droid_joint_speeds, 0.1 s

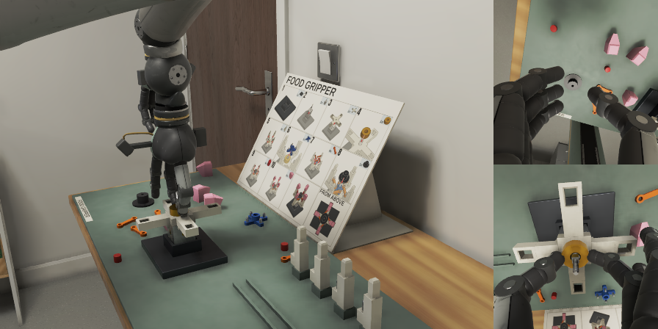R joints 104 10 -110 109 -69 7 100, 431 2 111, 0 0 -100, 3 100 0, 25, tips 0 -22 144, 23 78 145, 0 21 146, -23 77 145. L joints 118 50 -121 110 -77 13 -107, 501 295 179, 0 1 -100, 27 -96 -1, 28, tips 0 24 145, 23 -22 146, 0 -22 146, -23 -21 146. Torso joints 780. Base. Camera 172 -856 479, 40 86 -32, 90 -43 -4

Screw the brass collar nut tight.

[0.00, 0.00, 0.01, 0.01, -0.02, 0.00, 0.08, 0.92, 0.000, 0.000, 0.000, 0.000, 0.000, 0.000, 0.000, 0.000, 0.000, 0.000, 0.000, 0.000, 0.00, 0.00, 0.00, 0.00, 0.00, 0.00, 0.00, 0.78, 0.000, 0.000, 0.000, 0.000, 0.000, 0.000, 0.000, 0.000, 0.000, 0.000, 0.000, 0.000, 0.000, 0.000, 0.000, 0.00]
